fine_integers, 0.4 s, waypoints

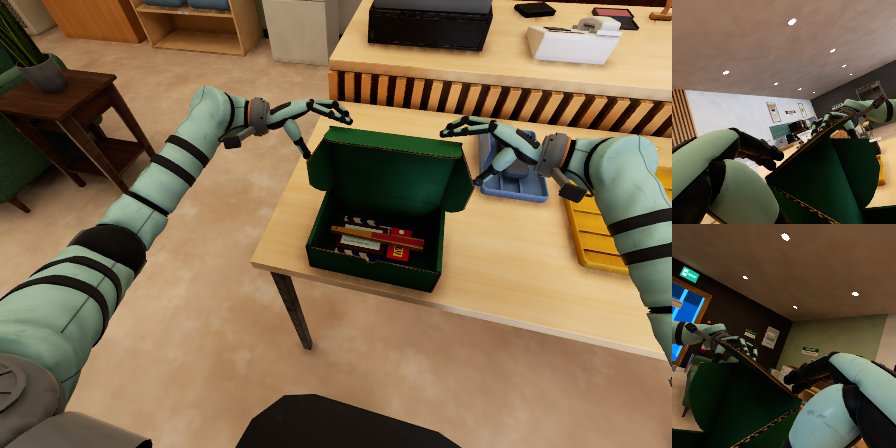R 571 -63 1003, -9 76 -64, 51 59 62, 81, tips 12 -11 103, 18 89 104, 3 90 105. L 569 165 1003, -7 -76 -65, -52 58 -62, 81, tips 13 11 103, 17 -89 104, 3 -89 105. Base. Head 15 46. Camera 139 22 1355, 57 18 -80, 26 -96 -4
57054,-6253,100265,-6364,-25237,-11292,8060,1223,-1078,10281,1784,8919,10420,346,8959,10508,56873,16539,100296,6702,-25253,11374,8060,1251,1059,10320,1742,-8929,10414,314,-8932,10547,0,0,0,2681,7996

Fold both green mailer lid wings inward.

56068,-4705,99578,-7001,-24763,-12582,8060,1228,-1089,10277,1790,8963,10425,346,8929,10473,55814,14944,99594,7230,-24802,12629,8060,1261,1066,10343,1738,-8926,10418,317,-8950,10544,7,39,-7,2657,7996
